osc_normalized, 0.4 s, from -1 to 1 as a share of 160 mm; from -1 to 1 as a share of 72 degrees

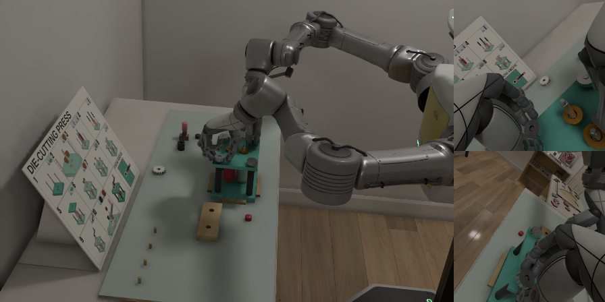R 582 -46 139, 1 -1 -100, 10 99 -1, 28, tips 15 30 134, 26 74 136, 7 73 135, -11 44 71. L 665 75 140, -1 -1 -100, -98 20 1, 29, tips 15 -29 134, 26 -74 135, 7 -73 135, -11 -43 71. Base. Camera 562 1414 958, 6 -86 -51, -99 -10 5

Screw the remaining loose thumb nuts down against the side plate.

[-0.001, -0.004, 0.000, -0.001, 0.001, -0.108, 0.86, 0.004, 0.034, -0.009, -0.001, -0.017, -0.003, -0.003, -0.023, -0.003, 0.000, 0.000, 0.000, 0.001, -0.003, 0.000, -0.001, -0.001, -0.109, 0.86, 0.006, -0.037, -0.005, 0.004, 0.014, 0.001, -0.003, 0.007, -0.002, 0.000, 0.000, 0.000, 0.000, 0.000, 0.000]
